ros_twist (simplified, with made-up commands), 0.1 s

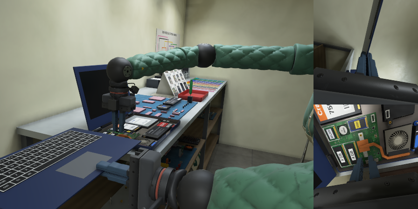R 809 292 53, 0 0 -100, -100 0 0, 15. L 654 614 89, 100 0 0, 0 0 100, 3. Base. Camera 392 999 343, 35 -91 -23, -93 -37 6

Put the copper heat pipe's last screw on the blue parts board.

right_twist: {linear: {x: -0.003, y: 0.002, z: -0.069}, angular: {x: 0.00, y: 0.00, z: 0.00}}
right_gripper: {position: 0.015}
left_twist: {linear: {x: 0.000, y: 0.000, z: 0.000}, angular: {x: 0.00, y: 0.00, z: 0.00}}
left_gripper: {position: 0.000}
cmd_vel: {linear: {x: 0.000, y: 0.000}, angular: {z: 0.00}}
